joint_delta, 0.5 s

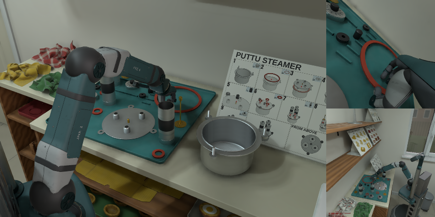R joints -33 27 99 18 0, 563 345 12, 0 0 -100, 84 55 0, 14, tips 18 27 106, 17 67 108, 6 44 74. Torso joints 474. Base. Camera 60 -690 781, 35 75 -56, 90 -43 -2

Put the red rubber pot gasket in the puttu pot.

R500508506485500495t500505500i500495500m500500500 B500500500
